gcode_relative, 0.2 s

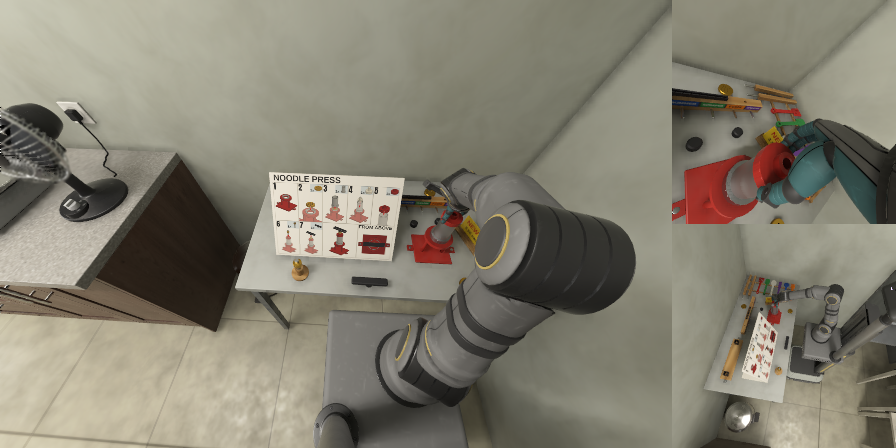R 449 -170 199, 0 1 -100, 55 -84 -1, 52, tips 13 6 105, 18 70 105, 4 70 105. Base. Head 3 54. Camera 12 162 737, 59 3 -81, 5 -100 0

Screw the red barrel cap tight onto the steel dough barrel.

G91 G1 X-1.0 Y-1.1 Z-0.1 A0.0 B-0.1 C-23.7 S36.9
